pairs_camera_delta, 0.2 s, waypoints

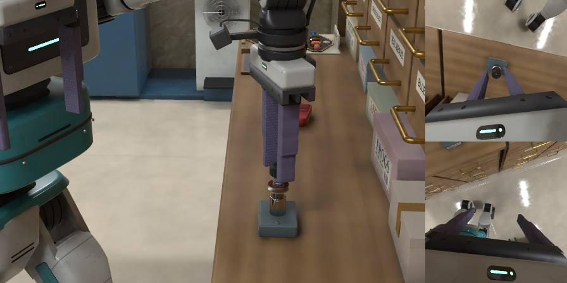R -223 -28 912, 1 92 40, -49 35 -79, 128. L 95 34 1023, 1 92 40, -28 -38 88, 46. Camera 1400, -1 -92 -40

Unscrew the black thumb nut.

R: position x=+0 y=+0 z=+0 rotation rx=+0.0 ry=+0.5 rz=+0.2 | L: position x=+0 y=+2 z=+1
